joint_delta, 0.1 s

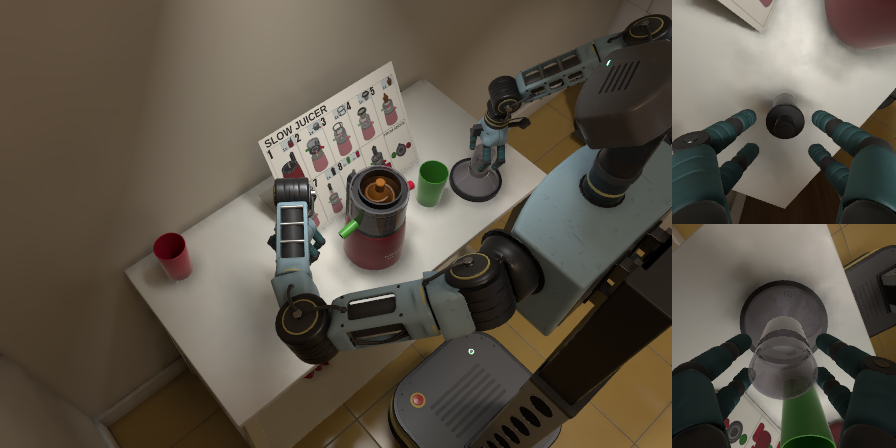R joints 88 61 -121 109 -104 59 84, 405 -276 114, 0 0 -100, -86 51 0, 57, tips 19 -37 131, 19 37 131, -19 37 131, -19 -37 131. L joints 54 55 -69 95 -110 83 -113, 477 286 157, 0 0 -100, -87 -49 0, 50, tips 18 33 131, 19 -33 131, -19 -33 131, -19 33 131. Torso joints 791. Base. Camera -80 660 1337, 40 -35 -85, -65 -76 1

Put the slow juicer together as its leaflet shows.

R500500500500500500500491t500505500i500495500m500495500r500505500 L500500500500500500500499t500500500i500500499m500499500r500500500 B500500500
